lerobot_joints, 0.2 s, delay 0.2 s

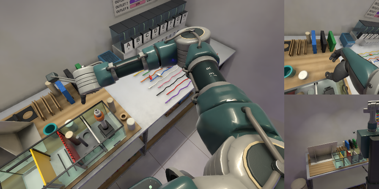R joints 82 32 -99 109 43 -71 117, 547 22 197, 3 36 -93, 93 -34 -10, 45, tips 15 17 124, 23 77 125, 6 77 125, -10 40 66, -21 39 60. Torso joints 772. Base. Head -28 54. Camera 119 -37 703, 51 -27 -82, -47 -88 0
{"j1.pos": 81.9, "j2.pos": 31.9, "j3.pos": -99.2, "j4.pos": 109.4, "j5.pos": 42.5, "j6.pos": -70.8, "j7.pos": 116.6, "grip.pos": 47, "thumb_x.pos": 14.8, "thumb_y.pos": 16.9, "thumb_z.pos": 124.3, "index_x.pos": 23.4, "index_y.pos": 76.7, "index_z.pos": 125.2, "middle_x.pos": 6.2, "middle_y.pos": 76.5, "middle_z.pos": 125.3, "ring_x.pos": -9.6, "ring_y.pos": 40.3, "ring_z.pos": 65.7, "little_x.pos": -21.0, "little_y.pos": 38.7, "little_z.pos": 59.7, "t1.pos": 772.2, "forward.pos": 0.0, "left.pos": 0.0, "turn_left.pos": 0.0, "pan.pos": -28.1, "tilt.pos": 54.4}

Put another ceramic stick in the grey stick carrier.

{"j1.pos": 82.6, "j2.pos": 43.5, "j3.pos": -101.3, "j4.pos": 112.6, "j5.pos": 46.9, "j6.pos": -66.4, "j7.pos": 107.4, "grip.pos": 47, "thumb_x.pos": 14.9, "thumb_y.pos": 16.7, "thumb_z.pos": 124.3, "index_x.pos": 23.2, "index_y.pos": 76.9, "index_z.pos": 125.1, "middle_x.pos": 6.1, "middle_y.pos": 76.6, "middle_z.pos": 125.3, "ring_x.pos": -9.6, "ring_y.pos": 40.4, "ring_z.pos": 65.2, "little_x.pos": -20.8, "little_y.pos": 38.6, "little_z.pos": 59.8, "t1.pos": 772.0, "forward.pos": 0.0, "left.pos": 0.1, "turn_left.pos": 0.0, "pan.pos": -28.1, "tilt.pos": 54.4}
